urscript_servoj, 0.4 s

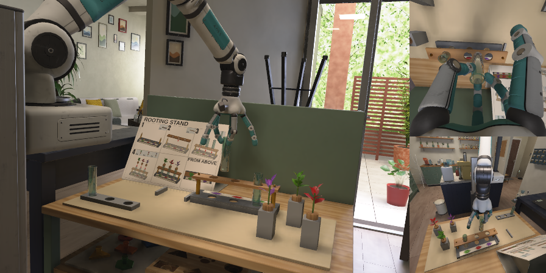R joints 14 41 87 1 53 -63, 649 -139 1102, 0 1 -100, 66 75 1, 24, tips 0 -19 146, 90 -29 145, 12 17 146, -12 17 146, -89 -29 145. Torso joints 862. Base. Camera -370 -660 1282, 85 51 -15, 52 -85 6
servoj([0.2390, 0.7123, 1.5140, 0.0175, 0.9207, -1.0947])
rq_move(216)
set_thumb([0.000, -0.019, 0.146])
set_index([0.090, -0.029, 0.145])
set_middle([0.012, 0.017, 0.146])
set_ring([-0.012, 0.017, 0.146])
set_little([-0.089, -0.029, 0.145])
set_torso([0.862])
set_base([0.000, 0.000, 0.0000])

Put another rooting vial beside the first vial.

servoj([0.2805, 0.8109, 1.3947, 0.0125, 0.9306, -1.1676])
rq_move(239)
set_thumb([0.000, -0.007, 0.140])
set_middle([0.006, 0.009, 0.142])
set_ring([-0.006, 0.008, 0.141])
set_base([0.000, 0.000, -0.0002])
